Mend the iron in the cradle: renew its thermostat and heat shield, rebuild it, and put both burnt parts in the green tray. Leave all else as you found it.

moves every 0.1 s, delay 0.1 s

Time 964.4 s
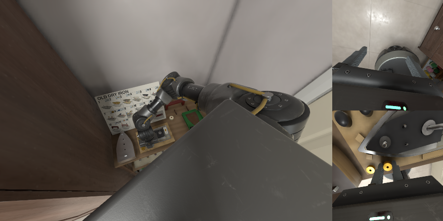C555 R474696314500600500591500542024e509593353 L431763139500600500468500595110e442644182 E460555

R500482501500448500500e488475507
R500478503500448500500
R500476505500447500500
R499474507500447500500
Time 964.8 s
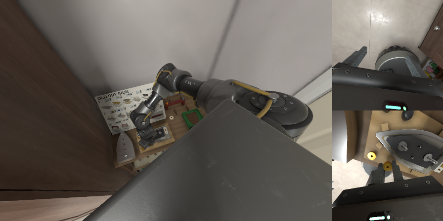C555 R474689315499600500542500591024e504582356 L431763139500600500468500595110e442644182 E460555

R499475509500447499500
R499477510500448499500e500476508
R499479512500448499500e503479508
R499482513500448500500
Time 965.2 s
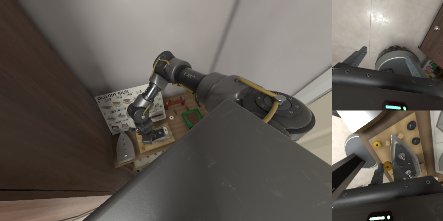C555 R474679319500600500471500596024e504572359 L432763139500600500468500595110e442644182 E460555

R498484514500448500500
R498488513500447500500e507489506
R498492513500447500500
R499497513500448500500
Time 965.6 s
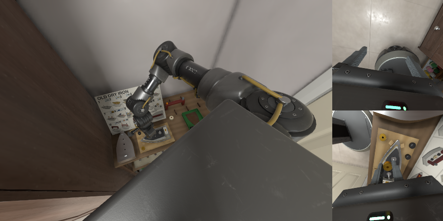C555 R473674324500600500416500554024e506567361 L432763139500600500468500595110e442644182 E460555

R499500512500448500500
R500505509500451500500
R499509507500456500500
R499513505500469500500
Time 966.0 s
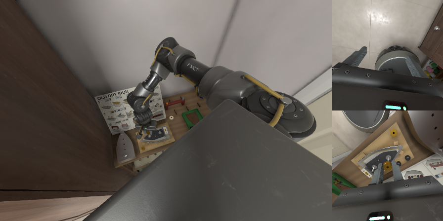C555 R473674328500600500401500488024e505564361 L431763139500600500468500595110e442644182 E460555

R500516503500483500500
R500515502500493500500
R500512501
R500507500
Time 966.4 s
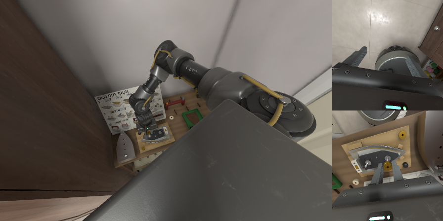C555 R472680330500600500406500466024e504568360 L431763139500600500468500595110e442644182 E460555

hold
R500500500
hold
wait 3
R500500499500502500500
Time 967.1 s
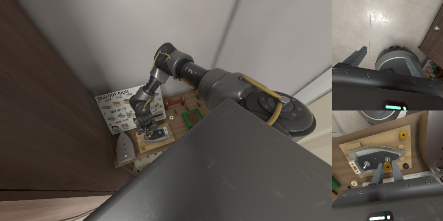C555 R473681329500600500406500466024e504568360 L432763139500600500468500595110e442644182 E460555

R500501499500505500500
R500503499500506500500
R500505499
R500506499
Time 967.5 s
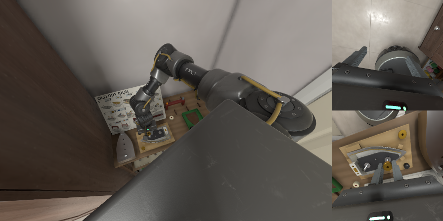C555 R472682329500600500404500472024e504570360 L431763139500600500468500595110e442644182 E460555

R500506500
R500505500
R500500500
hold
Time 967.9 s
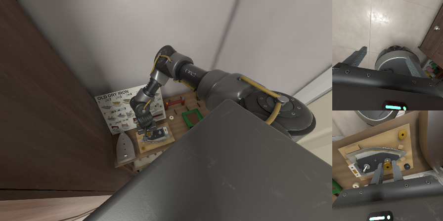C555 R472683329500600500404500472024e504571360 L431763139500600500468500595110e442644183 E460555

hold
hold
hold
hold
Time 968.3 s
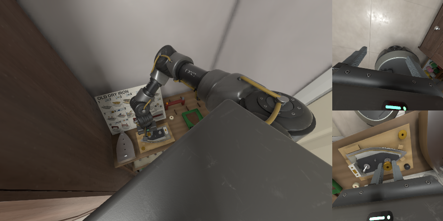C555 R472683329500600500404500472024e504570360 L431763139500600500468500595110e442644182 E460555

hold
R500501500
hold
R500502500
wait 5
R499502500
R499502501
R500502501
R501501501
R501502501
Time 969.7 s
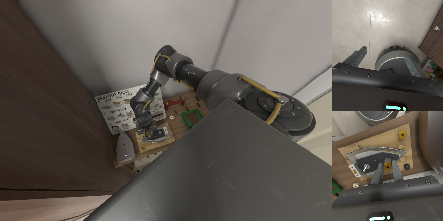C555 R472683329500600500404500472024e504570360 L431763139500600500468500595110e442644182 E460555

hold
R501502500
R502502499
R501502499
hold
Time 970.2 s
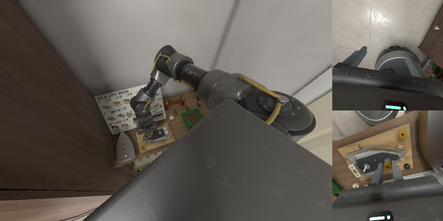C555 R473683329499600500404500472024e505571360 L432763139500600500468500595110e442644182 E460555

R500502498
R499502498
hold
R498502499
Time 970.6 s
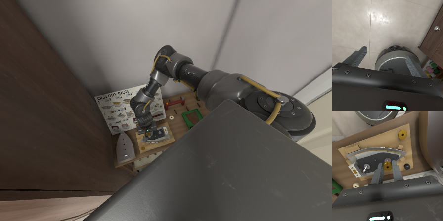C555 R472683329500600500404500472024e504571360 L431763139500600500468500595110e442644182 E460555

R498502500
R497502500
R498502501
R498501502
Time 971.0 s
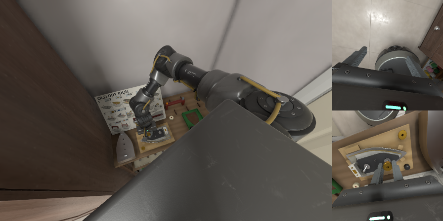C555 R472683329500600500404500472024e503571360 L431763139500600500468500595110e442644182 E460555

R499502503
R500502504
R502502504
R503502503
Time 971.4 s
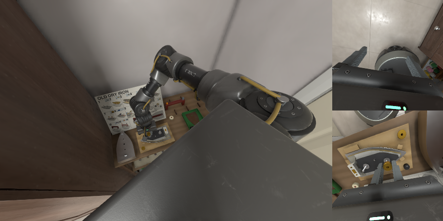C555 R472683330500600499404500472024e504570360 L431763139500600500468500595110e442644183 E460555

R503502502
R504502500
hold
R501501501
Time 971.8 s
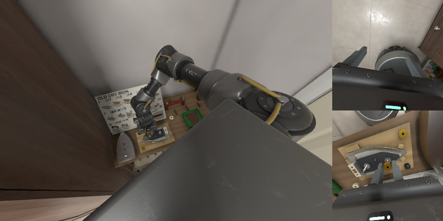C555 R473684330499600500404499472024e505571360 L432763139500600500468500595110e442644182 E460555

R500502501
hold
R501502501
R500502500
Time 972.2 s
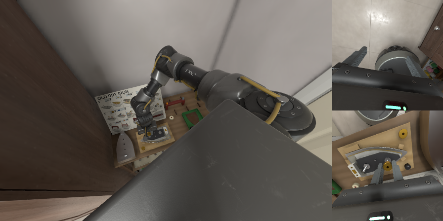C555 R473684330500600499404500472024e505571360 L431763139500600500468500595110e442644182 E460555

hold
R500502500
hold
R501502500
